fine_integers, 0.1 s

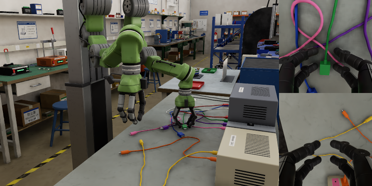R 359 -439 190, 0 0 -100, 0 100 0, 18, tips 18 -17 147, 18 17 147, -18 17 147, -18 -17 147. L 419 8 15, 0 -1 -100, 91 41 0, 28, tips 18 23 147, 18 -22 145, -18 -23 147, -18 24 147. Base. Camera 723 -1170 487, -40 88 -25, 91 41 -2
35880,-43930,19029,49,-31403,52,1788,1833,-1677,14673,1842,1711,14656,-1842,1697,14678,-1842,-1667,14667,41857,786,1509,16975,26361,-80,2847,1833,2291,14686,1842,-2156,14514,-1842,-2301,14676,-1842,2357,14683,0,0,0

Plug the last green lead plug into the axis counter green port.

35912,-43887,19048,50,-31402,80,1783,1873,-1744,14706,1842,1765,14675,-1842,1667,14668,-1842,-1656,14671,41728,991,1058,17008,26346,-34,2853,1833,1991,14686,1842,-2256,14714,-1842,-2001,14676,-1842,2057,14683,6,9,4
